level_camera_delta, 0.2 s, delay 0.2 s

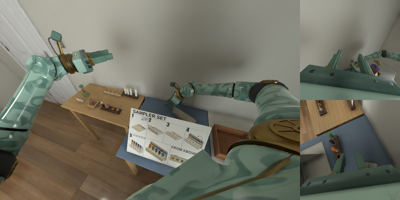R 128 535 505, -49 83 26, 49 1 87, 30. L -175 161 425, 85 -3 53, 53 -5 -85, 50. Base. Head -28 45. Camera 697, 0 71 71, 100 0 0

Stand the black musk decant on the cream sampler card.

R394511476502465507500 L500500499 B500500500 E500500
